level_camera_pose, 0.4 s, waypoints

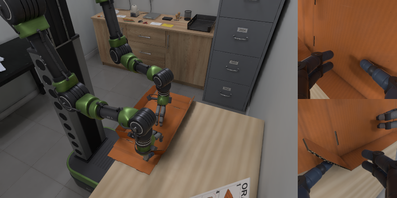R 1 722 538, 31 81 50, 42 -59 69, 51, tips 0 -35 145, 12 34 147, -12 34 147. L 32 760 720, -15 82 -55, 24 57 79, 48, tips 0 32 144, 12 -33 147, -12 -33 147. Base. Camera 1595, -2 64 76, 100 4 0
R500680384531581550542441569051t500500500i500500500m500500500 L508690430485582445524557579048t500500500i500500500m500500500 B500500500

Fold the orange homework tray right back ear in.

R510680405537579549548438562051 L507694431484582445523557579083t500535499
